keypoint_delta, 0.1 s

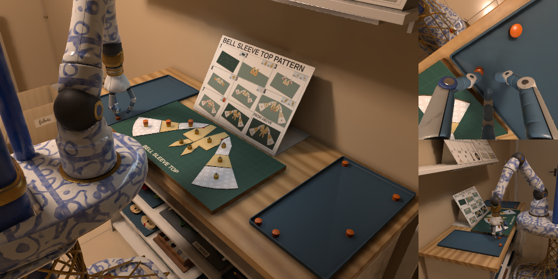R -329 662 1201, 1 100 0, 34 0 94, 28, tips 0 -22 146, 19 11 146, -19 11 146. Base. Camera 693, 0 55 83, 100 0 0

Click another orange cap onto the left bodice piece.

R497495501498501496501500505t500499500i500500500m501499500 B500500500
